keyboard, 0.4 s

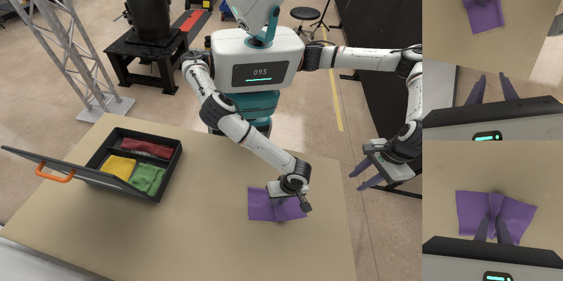R 248 763 264, 0 100 0, -99 0 -10, 20. L 507 628 292, 0 100 0, -11 0 99, 40. Base. Camera 780, -2 79 61, 100 2 0

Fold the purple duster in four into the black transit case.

R> x7
